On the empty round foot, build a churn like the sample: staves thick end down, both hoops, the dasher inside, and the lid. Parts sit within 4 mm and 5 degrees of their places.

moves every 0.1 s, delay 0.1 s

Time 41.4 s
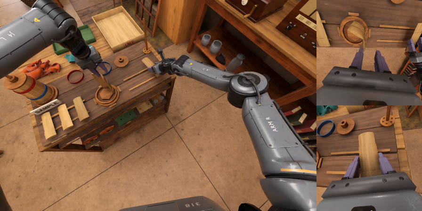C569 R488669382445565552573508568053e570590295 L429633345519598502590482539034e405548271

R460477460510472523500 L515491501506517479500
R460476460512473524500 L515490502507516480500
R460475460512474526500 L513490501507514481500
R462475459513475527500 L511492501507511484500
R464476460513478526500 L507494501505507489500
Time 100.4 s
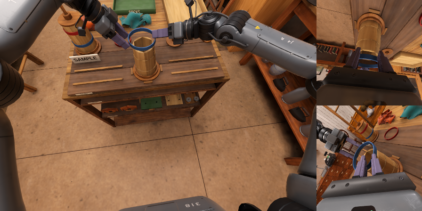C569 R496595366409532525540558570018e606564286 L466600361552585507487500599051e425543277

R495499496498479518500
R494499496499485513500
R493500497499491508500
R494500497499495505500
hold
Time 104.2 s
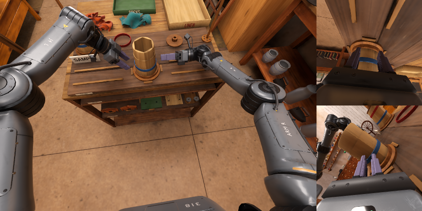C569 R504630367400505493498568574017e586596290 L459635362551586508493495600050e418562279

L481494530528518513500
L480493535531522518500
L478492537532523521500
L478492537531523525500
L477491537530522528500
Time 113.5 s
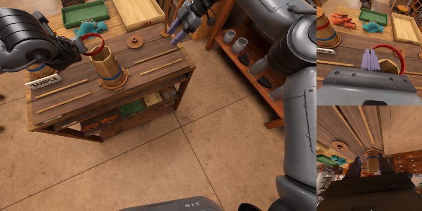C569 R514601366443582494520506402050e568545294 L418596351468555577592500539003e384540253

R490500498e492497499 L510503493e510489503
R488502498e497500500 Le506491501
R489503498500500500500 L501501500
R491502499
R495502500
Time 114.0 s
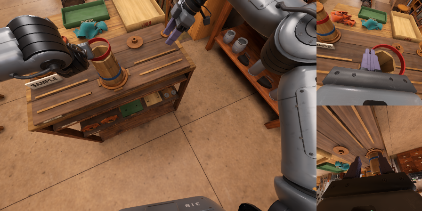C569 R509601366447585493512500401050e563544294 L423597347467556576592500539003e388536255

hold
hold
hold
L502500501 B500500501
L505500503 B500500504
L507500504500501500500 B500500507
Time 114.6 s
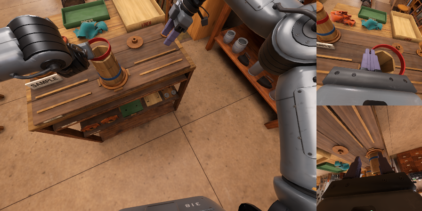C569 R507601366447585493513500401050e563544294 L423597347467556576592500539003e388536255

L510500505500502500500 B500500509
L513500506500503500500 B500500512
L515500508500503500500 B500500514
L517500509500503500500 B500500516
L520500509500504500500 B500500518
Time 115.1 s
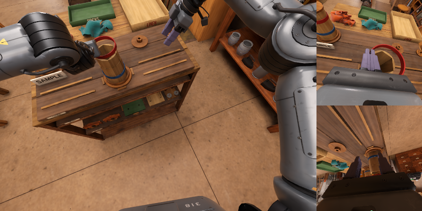C569 R507601366447585493513500401050e563544294 L429597351470556578593500536003e391536258

L521500509500504500500 B500500520
L523500510500504500500 B500500521
L524500510500505500500 B500500521
L525500510500505500500e514498508 B500500522
L525500509500505500500e516497508 B500500522
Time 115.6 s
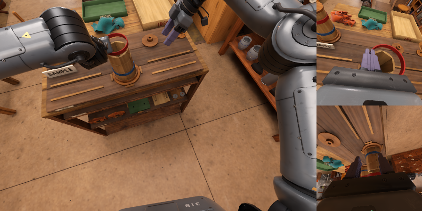C569 R507601366447585493513500401050e563544294 L442597356476556580596500528003e398536263

L525500509500504500500 B500500522
L525500508500504499500 B500500522
L524500507500504499500 B500500521
L522499507500504500500 B500500520
L521500506500504500500 B500500519
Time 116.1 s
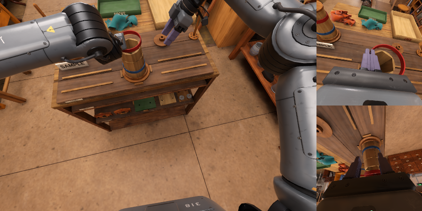C569 R507601366447585493513500401050e563544294 L456597361483556581598500520003e406536268

L520500505500504500500 B500500517
L517500504500503500500 B500500514
L514500503500502500500 B500500512
L511500503500502500500 B500500510
L509500502500502500500 B500500508
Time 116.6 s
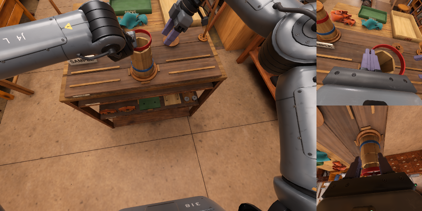C569 R507601366447585493513500401050e563544294 L466597363488556582599500514003e412536270

L505500501 B500500505
L502500501
hold
hold
hold
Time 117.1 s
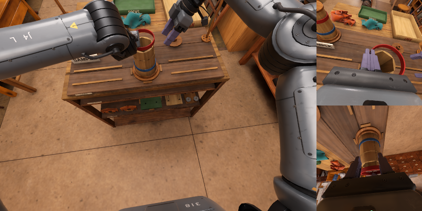C569 R507601366447585493513500401050e563544294 L468597364490556582599500512003e414537271

R493499499 L500500500
R485499497
R479498496
R477498496 L501500500
R483499497 L504500501
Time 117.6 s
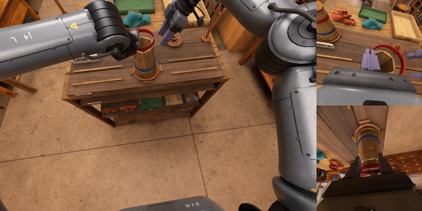C569 R502601365447585493513500401050e560544294 L469597364490556582599500513003e414537271

R490500498 L507500501
R493499499 L509500501
R492499498 L510500501500501499517
R491499497
hold
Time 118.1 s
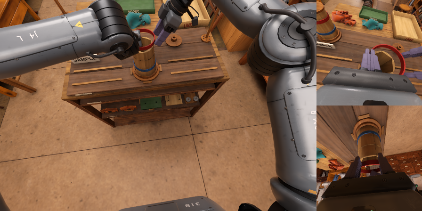C569 R498601365448585494511500401051e556544294 L469597364488556582599501514003e416537272

hold
hold
L505500500
hold
L505499500501504497500
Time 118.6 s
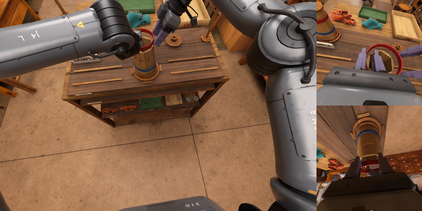C569 R497600364448585494511500401050e556544294 L470597364488556582599501513021e416537272

L506499500501508494500
L505499499501513490500
L505499498502519487500
L505498498502524484500
L505497497502527481500
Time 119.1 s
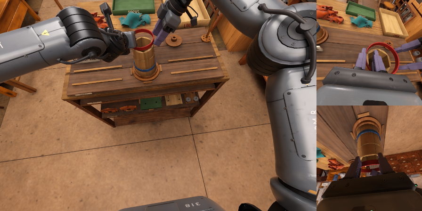C569 R497600364448585494511500401050e556544294 L470597364515555582599486491021e402540267

L505496497503529480500
L505495497504529480500e470529482
L505495498504529480500
L505496498504529480500
L505496498504528481500
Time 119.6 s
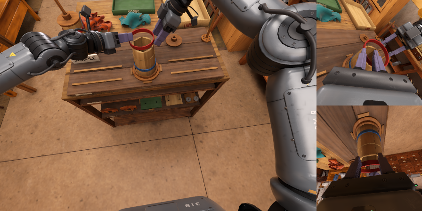C569 R497600364448585494511500401050e556544294 L470596363570536562571456445021e381556257

R495500497 L504496498504528481500
L505497498503526482500
L505499498503522485500
L505499498502516489500
L506500498501510493500
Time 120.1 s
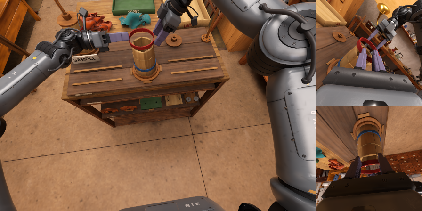C569 R497600364448585495511500401050e556544294 L469594362597509525525444421020e387572263

R495500497 L506500499501505496500
hold
hold
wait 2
R495502497 L507502499
R495505497499498501500 L507504499
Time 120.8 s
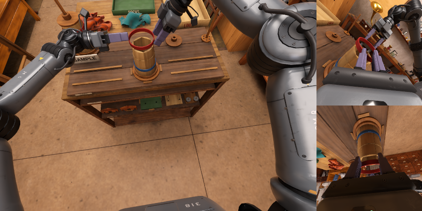C569 R497600364448585495511500401050e556544294 L469595362598505519518444419020e391577266

R496508497 L507507500499501499500
R496509497498499501500 L507509500
R496509497 L507508500
R495509498 L506508499
R495511498 L506510499
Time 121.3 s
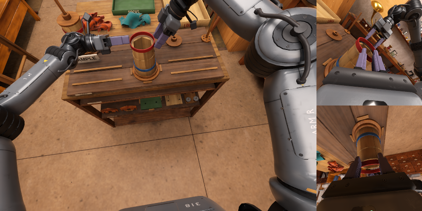C569 R497605364448585493511498401050e556546294 L469599362598505518518443420020e392579266

R495514497 L506514499
R495518497 L506517499
R495520498 L507519499
R495518498 L507518500
R495515498 L507514500
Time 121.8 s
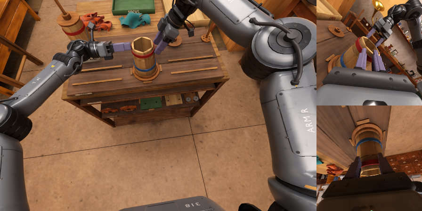C569 R497613364448585493511498401050e558551296 L469608362598505518518443420020e394583267

R495510498 L506509500
R495506497 L506506499
R495503497
hold
hold
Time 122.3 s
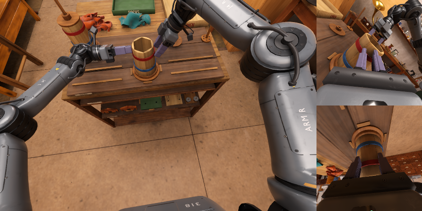C569 R497617364448585493511498401050e559553296 L469611362598505518518443420020e395585267

R501501498 L501501498
R507501499 L495500497
R516500501 L483499497500500499500
R522499504502499500500 L472497496500500499530
R523498508507496500500 L461494494
R523497513513494500500 L453491491
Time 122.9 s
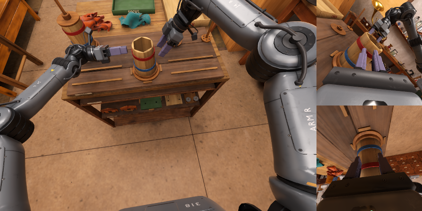C569 R503617365448585493512500401050e564553296 L462611361598504518517443420020e392586265

R529496520523490498500 L447489490
R537494526532486496500 L449488490
R544492531536484493500 L463491492
R548491533538484490500 L478495495
R549491534538484486500e543493482 L490498498
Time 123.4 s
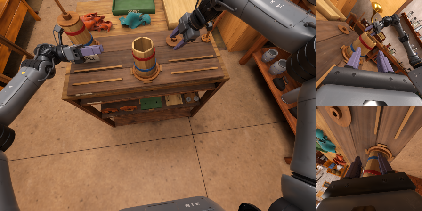C569 R522614377452585523535543417050e588551292 L436605356598504518517443420050e383583258

R548490534538485483500e535494483
R548490533537486480500e530497484
R549490532535488477500
R548489532533490474500
R548489532532492471500e517510492
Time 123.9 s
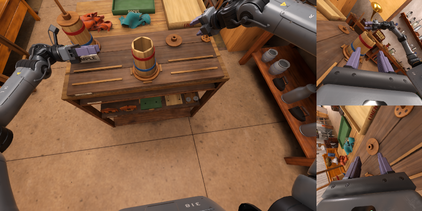C569 R549608395467566567573563474050e607549283 L433605356598504518517443420050e383583258

R549488532531494469500e516518494
R548489530528496469500e511517496
R541490525523499472500e506517499
R532492519518500477500
R521496512511501485500
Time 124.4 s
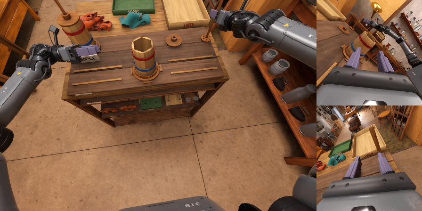C569 R575602411489535593598516506050e613556280 L433605356598504518517443420050e383583258

R510497506506501492500e500506501
R503499503
hold
R500500500
hold
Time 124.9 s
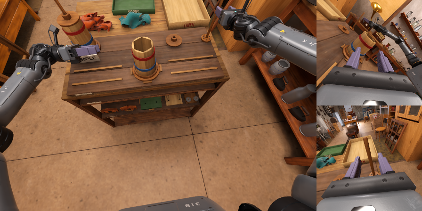C569 R581601415494526596600500506050e613559280 L433605356598504518517443420050e383583258

hold
hold
R499500504
R499500508
R498500514
R497500519
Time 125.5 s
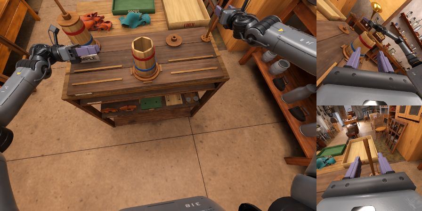C569 R581601417494526596600500506050e612559282 L433605356598504518517443420050e383583258

R497499521
R498499519
R499500513
R500500507500500499460
R500500502500500499460
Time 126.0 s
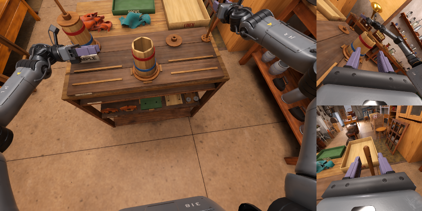C569 R580601427494526596600500506050e602563288 L433605356598504518517443420050e383583258

R500500500500500500460
R500500500
R500500500500500500460
R500500500501500500471
hold
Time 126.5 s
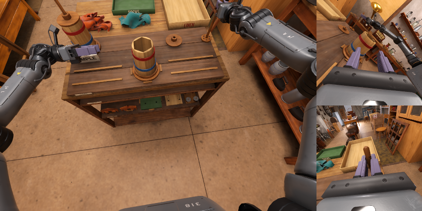C569 R580601427494526596600500506013e601563288 L433605356598504518517443420050e383583258

hold
hold
hold
R500498500
R500489500
R500476500
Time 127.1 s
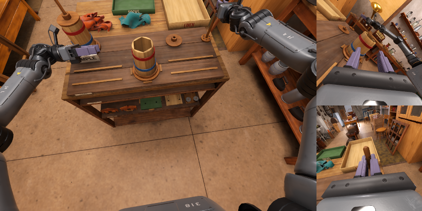C569 R580600427494526596600500506013e601563288 L433605356598504518517443420050e383583258

R500459501
R499445500
R492438496499498500500
R484438490499496500500e501466491
R471440482499492500500
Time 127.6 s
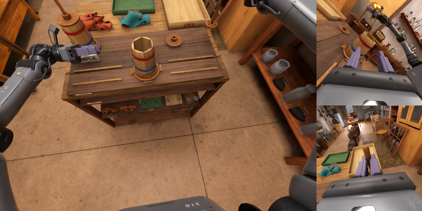C569 R577573426492526596600500508013e602552286 L433605356598504518517443420050e383583258

R459444475499489500500
R450459470499487500500
R445476467499485500500
R444490465499485500500e507490491
R445498465499485500500e506493493
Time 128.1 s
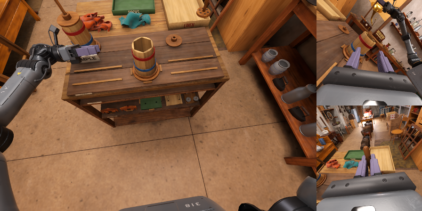C569 R552550410470528591595500531013e605538279 L433605356598504518517443420050e383583258

R444502465499484500500e504496495
R444501465500484500500
R444501465500485500500
R444501464500485500500
R445502464500484500500
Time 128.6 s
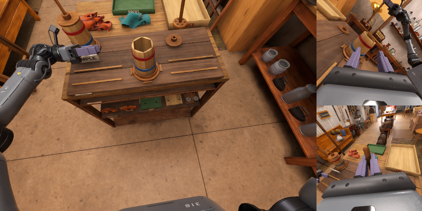C569 R520551390445529579582500557013e607535277 L433605356598504518517443420050e383583258

R445501464501484501500e492497504
R445500464501485501500
R447500464501486501500
R453501469501487501500
R462500474500489501500
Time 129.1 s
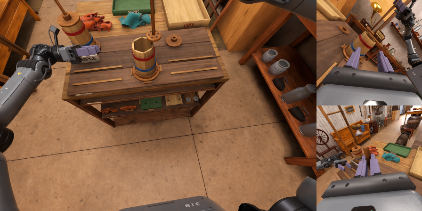C569 R490551371425527560563500578013e602535280 L433605356598504518517443420050e383583258

R474499482500492501500
R486500491501496500500
R494501496
hold
hold
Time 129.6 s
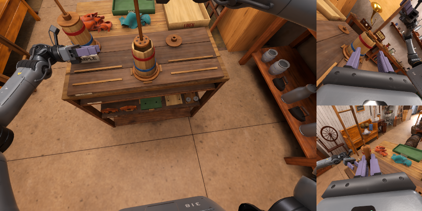C569 R480552364419526553555500584013e597535283 L433605356598504518517443420050e383583258

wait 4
R500501500
R501504500
R501509500500500501500e501502500
R501514500
R500525500
